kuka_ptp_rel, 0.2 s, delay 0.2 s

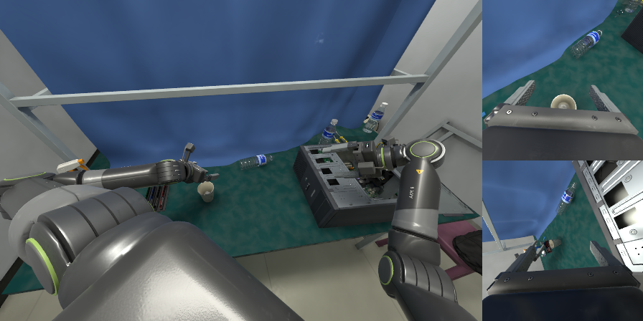R joints 52 1 72 -120 101 -156, 616 27 305, -5 80 -60, 18 -58 -79, 110. L joints -29 69 133 18 -51 -125, 391 449 186, 71 13 -69, 12 -99 -7, 110. Torso joints 745. Camera 120 51 708, 56 42 -71, 60 -80 0

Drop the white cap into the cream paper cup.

R: PTP_REL {A1 0.02, A2 0.01, A3 -0.11, A4 0.00, A5 -0.04, A6 -0.06}
R: GRIP(109.2)
L: PTP_REL {A1 0.21, A2 -0.21, A3 -0.05, A4 0.18, A5 -0.16, A6 -0.32}
